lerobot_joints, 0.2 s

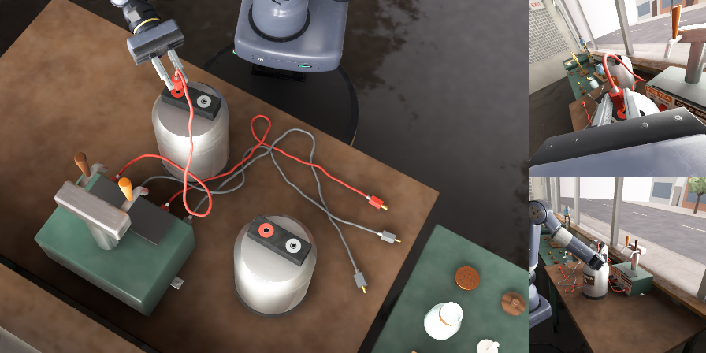R joints 55 24 100 78 86 56, 450 -177 301, 76 61 -22, 62 -78 -1, 22. Torso joints 425. Camera 1224 89 1590, -41 -3 -91, -15 99 3
{"j1.pos": 54.9, "j2.pos": 24.2, "j3.pos": 100.2, "j4.pos": 77.6, "j5.pos": 85.8, "j6.pos": 56.0, "grip.pos": 20, "t1.pos": 425.3}

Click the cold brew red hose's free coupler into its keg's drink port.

{"j1.pos": 54.9, "j2.pos": 25.2, "j3.pos": 100.4, "j4.pos": 77.8, "j5.pos": 85.5, "j6.pos": 54.7, "grip.pos": 0, "t1.pos": 425.3}
